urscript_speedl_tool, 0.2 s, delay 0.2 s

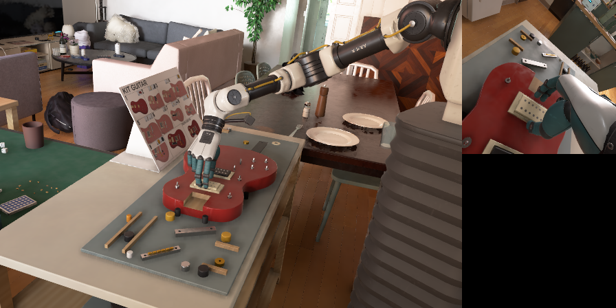R -23 526 1022, 1 100 0, -30 0 -95, 47, tips 15 16 125, 24 78 126, 7 78 125, -10 40 64, -21 39 58. Base. Camera 604, 3 40 92, 100 -9 0

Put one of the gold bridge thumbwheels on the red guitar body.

speedl(in_tool([-0.002, 0.003, -0.056, 0.00, 0.00, 0.04]), a=5)
rq_move(124)
set_thumb([0.000, 0.000, 0.000])
set_index([0.000, 0.000, 0.000])
set_middle([0.000, 0.000, 0.000])
set_ring([0.000, 0.000, 0.000])
set_little([0.000, 0.000, 0.000])
set_base([0.000, 0.000, 0.00])
